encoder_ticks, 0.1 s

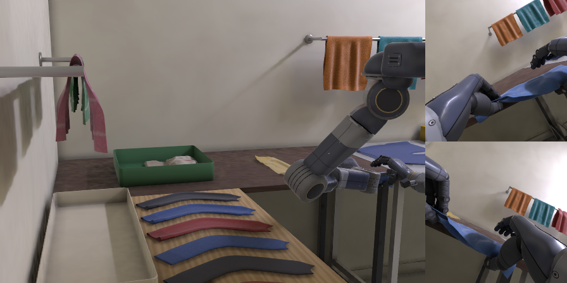R joints 73 34 -130 90 -94 -46 137, 515 -83 8, 81 29 -51, 53 0 85, 68, tips 15 5 124, 21 88 125, 4 88 125, -12 89 121, -27 91 109. L joints 64 38 -130 101 -64 -55 112, 493 62 14, 72 -22 -66, -68 0 -73, 0, tips 14 -37 126, 20 -53 126, 4 -50 127, -13 -47 122, -27 -49 109. Torso joints 487. Base. Camera -987 961 468, 95 -25 -19, -26 -97 0
2879,2439,574,3071,973,1524,3602,68,15,5,124,21,88,125,4,88,125,-12,89,121,-27,91,109,2778,2482,574,3200,1317,1424,3319,0,14,-37,126,20,-53,126,4,-50,127,-13,-47,122,-27,-49,109,487,0,0,2048

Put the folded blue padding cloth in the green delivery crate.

2909,2440,556,3101,979,1532,3580,68,15,5,124,21,89,125,4,88,125,-12,89,121,-27,91,109,2778,2481,573,3198,1316,1424,3320,0,17,-60,117,20,-40,121,5,-41,123,-13,-47,122,-27,-49,109,487,0,0,2048
